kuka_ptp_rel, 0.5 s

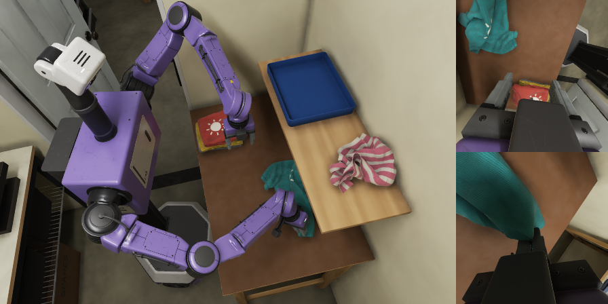R joints 69 20 91 64 -108 -83 15, 660 -148 64, 39 -20 -90, 80 -42 44, 8. L joints 137 28 54 110 -29 -84 10, 435 89 319, -1 0 -100, -97 -24 1, 71. Torso joints 845. Base. Camera 490 -502 1223, -9 52 -85, 100 4 -8

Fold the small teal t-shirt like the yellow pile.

R: PTP_REL {A1 -0.01, A2 -0.04, A3 0.00, A4 -0.08, A5 -0.01, A6 0.03, A7 -0.04}
R: GRIP(7.7)
L: PTP_REL {A1 -12.56, A2 -4.09, A3 -6.58, A4 -4.77, A5 -14.45, A6 13.69, A7 2.29}
L: GRIP(55.0)
